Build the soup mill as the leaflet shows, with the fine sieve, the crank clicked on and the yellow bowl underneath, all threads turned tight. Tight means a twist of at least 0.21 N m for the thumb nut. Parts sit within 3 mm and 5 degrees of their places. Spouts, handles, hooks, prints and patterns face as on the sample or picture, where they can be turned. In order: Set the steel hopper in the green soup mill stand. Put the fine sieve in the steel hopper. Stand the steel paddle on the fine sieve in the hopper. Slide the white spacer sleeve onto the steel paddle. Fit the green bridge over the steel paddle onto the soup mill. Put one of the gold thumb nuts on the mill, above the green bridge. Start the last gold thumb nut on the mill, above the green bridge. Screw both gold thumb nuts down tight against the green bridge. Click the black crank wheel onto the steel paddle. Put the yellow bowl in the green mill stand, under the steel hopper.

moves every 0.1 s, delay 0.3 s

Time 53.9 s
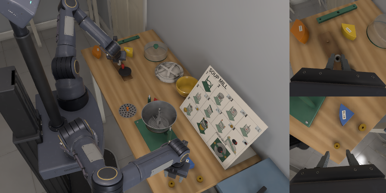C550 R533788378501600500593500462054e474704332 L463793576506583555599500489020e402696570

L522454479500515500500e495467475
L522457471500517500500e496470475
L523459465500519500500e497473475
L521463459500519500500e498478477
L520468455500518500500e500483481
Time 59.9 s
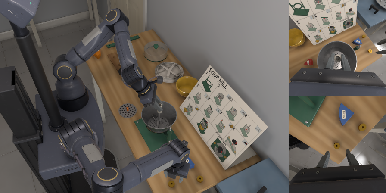C550 R533789377501600501593500462054e474704332 L521754446555583493486500401020e469690525

L498500501
L498502500
L499507500
L499513500
L498519500
L498523500e509513500
L499523501
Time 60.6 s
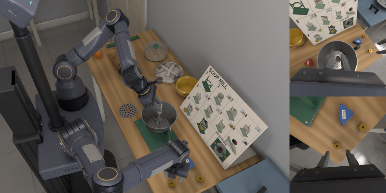C550 R533789377501600501593500462054e474704332 L521756446555583493486500401020e470691525

L499521501
L498515501
L498509500
L499504501
hold
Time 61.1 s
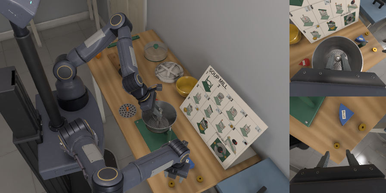C550 R533789377501600501593500462054e474704332 L521767446555584493486500401020e474696524

L499501501
hold
hold
L499501501500500500534
hold
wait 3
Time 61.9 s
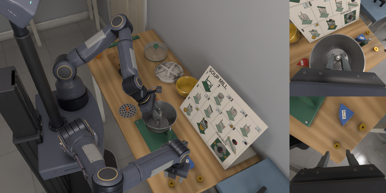C550 R533789377501600501593500462054e474704332 L521769446555583492486500401020e474697524

hold
hold
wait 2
L498497501
L495493501
L491488502
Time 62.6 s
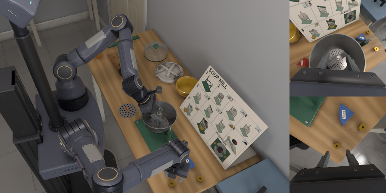C550 R533789377501600501593500462054e474704332 L521769446555583492486500401054e474697524

L486481504
L481475507500499500500
L477471514500497500500
L475472524500495500500e475480518
L474475535500493500500e468481526
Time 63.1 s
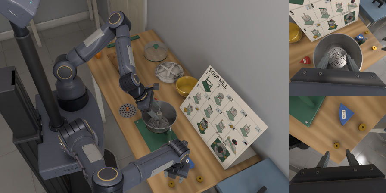C550 R533789377501600501593500462054e474704332 L516762448555583493486500401054e470692526

L474481544500492500500e462482530
L476489550500491500500e456485532
L478495555500491500500e451488534
L481501556500492500500e449492532
L483504558500493500500e447494530
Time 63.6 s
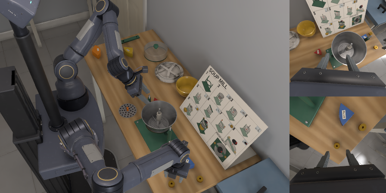C550 R533789377501600501593500462054e474704332 L504751466556583499498500400054e452682540

L484508559500494500500e445496527
L485510557500494500500e446499522
L486512556501494500500e448503518
L486513556501494500500e449506515
L486514558500494500500e450509514
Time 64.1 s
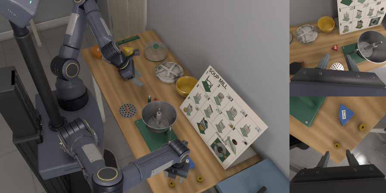C550 R533789377501600501593500462054e474704332 L496754495555583505510500401054e425679555

L487515557500495500500e454512513
L487516557500495500500e456515511
L486517557500495500500e458517509
L487516556500495499500e462517507
L487517556501495499500e465518506
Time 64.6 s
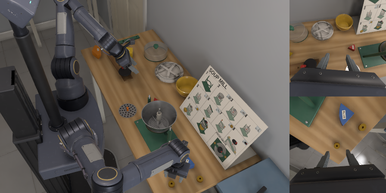C550 R533789377501600501593500462054e474704332 L490761524555583511519500402054e400684562

L486517556501495500500e468519504
L486517555500495500500
L486517555500495500500
L485517556500496500500
L485516554501496500500e480520503
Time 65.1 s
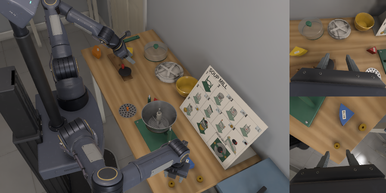C550 R533788377501600501593500462054e474704332 L484770552554583515527500404054e382694565

L485516553501496500500
L485517553500496499500
L484517554500496499500
L482517555500496500500e488525505
L483515553501496500500e492527506
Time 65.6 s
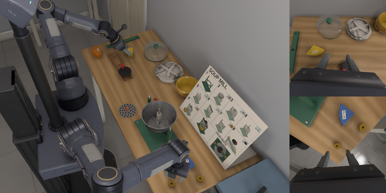C550 R533788377501600501593500462054e474704332 L477779580553583519534500406054e372704566

L482516553501496500500
L482516553501496500500
L482514551500496500500
L482514551500496500500
L483513546501497500500
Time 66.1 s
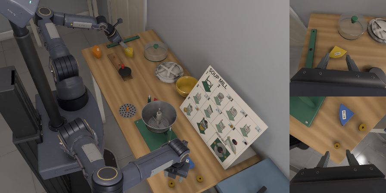C550 R533788378501600501593500462054e474704332 L470787605552582522539500408054e368714568

L485511539501497500500
L487508531
L490505523500498500500
L493503515
L497500508
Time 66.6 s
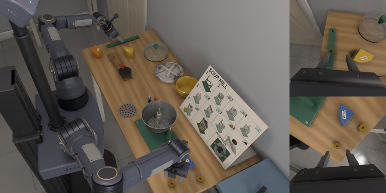C550 R533788378501600500593500462054e474704332 L461795630551582525545500411054e369728572

L498500503
L499499501
hold
hold
hold
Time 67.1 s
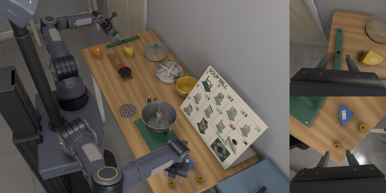C550 R533788378501600500593500462054e474704332 L459796635550583526546500411054e370730572

hold
L499499499
L500499498
hold
L499499498
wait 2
L500499499
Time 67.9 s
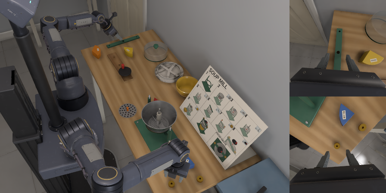C550 R533788378501600500593500462054e474704332 L460796635550583526546500411054e370730572

L501501499e498505499
L503505500
L504510501500499499500
L507514502
L508517504
L509516504
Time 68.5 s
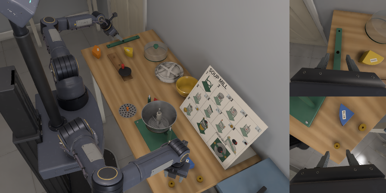C550 R533788378501600500593500462054e474704332 L461797635550582526546500411054e371733573

L508514504
L506509502
L503506502
L501503500
L501501500
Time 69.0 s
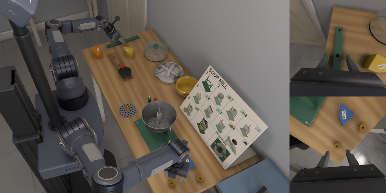C550 R533788378501600500593500462054e474704332 L465805637551582526546499411054e375737575

hold
hold
hold
L499498500501500500460
L499499500501500500460
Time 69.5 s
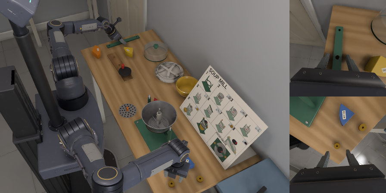C550 R533788378501600500593500462054e474704332 L466807637551582526546499411054e376739575

L499499499500500500460
L499499499500500500460
L499499499500500500466
hold
hold
L500498499
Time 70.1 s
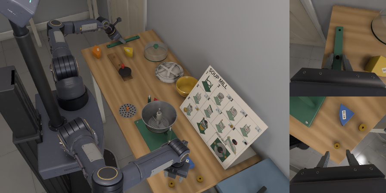C550 R533788378501600500593500462054e474704332 L466807637551582527546500411028e376739575

L500496499
L500490497500501500500
L502483493500503500500
L504474485500505500500
L506466477500508500500
L508460468500510500500
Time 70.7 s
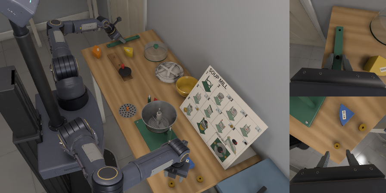C550 R533788378501600500593500462054e474704332 L466804636551582526545500411028e376737575

L509459462500512500500
L512459457500513499500
L512462456500512500500
L513464453500512500500e495482494
L514465451500512500500e498483495
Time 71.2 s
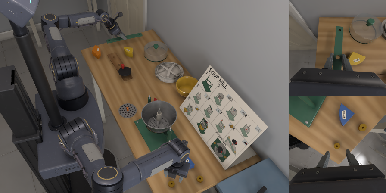C550 R533788378501600500593500462054e474704332 L471785620555582516528500404028e371725572

L514468450499512500500
L515469450499512499500
L515471448500512499500
L515473448500512500500
L515475447500511500500
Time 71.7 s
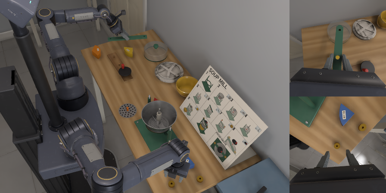C550 R533788377501600500593500462054e474704332 L478768595557582505508500400028e370715569

L516475446499511500500
L515476445500511500500
L515479447500511500500
L516480445500511499500
L516481445499511499500
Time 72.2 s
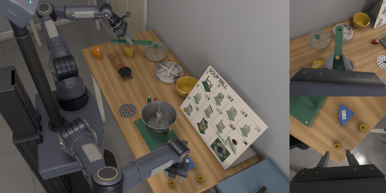C550 R533788377501600500593500462054e474704332 L485757571556582495490500400028e373708568

L515482445499511500500
L515483445500511500500
L516485445500511500500
L516486444500511499500
L515488444499511499500
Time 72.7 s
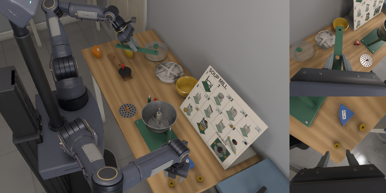C550 R533788377501600500593500462054e474704332 L494747540554583483469500405028e386698569

L515488443500512499500
L516489443500512500500
L516490444500512500500
L516493444499512500500
L515494443499512499500
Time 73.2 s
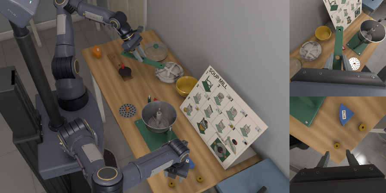C550 R533788377501600500593500462054e474704332 L501742514550582473452501412028e401693568

L516496442500512499500
L515498442500513500500
L515501443500514500500
L515503445499514499500
L514506445499515499500e555517478
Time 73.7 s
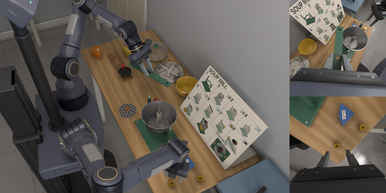C550 R533788377501600500593500462054e474704332 L510739482542583462433500426028e432689560

L513509448500515500500
L511512454500515500500
L509513461500514499500
L505511474499510499500
L503508483499507499500
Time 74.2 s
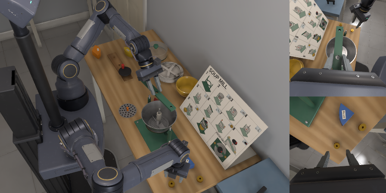C550 R533789377501600501593500462054e474704332 L518744454530583453416500446028e458696548

L501504491500504500500
L500501495500503500500
hold
L499499501
hold
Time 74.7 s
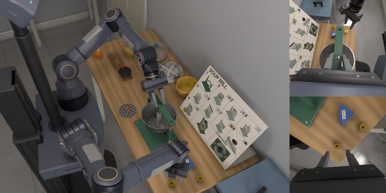C550 R533789377501600501593500462054e474704332 L520748445525583449410500457028e466701543

hold
hold
hold
hold
L498499502
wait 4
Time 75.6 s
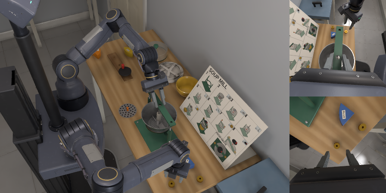C550 R533789377501600501593500462054e474704332 L520748445525582449410500457028e466701543

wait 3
L499500501
L499503501
L498505501
L498507502
L498509502
L498512501
L498512501
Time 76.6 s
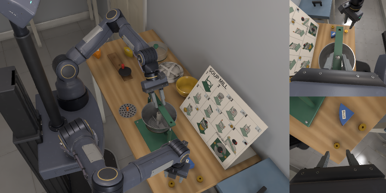C550 R533789377501600501593500462054e474704332 L520750445525582449410500457028e466702543

L499512501
L499511501
L499511501
L498510501
L498509500
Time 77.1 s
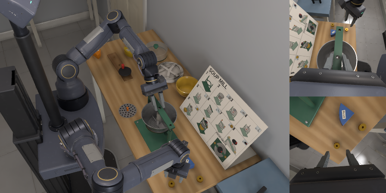C550 R533789377501600501593500462054e474704332 L520756446525582449410500457028e467704544

L498508500
L499506501
L499503501
L499501501
hold
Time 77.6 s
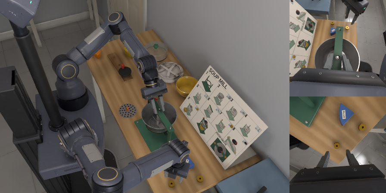C550 R533789377501600501593500462054e474704332 L520761446525582449410500457028e467706544

hold
L499500501501500500527
hold
hold
hold
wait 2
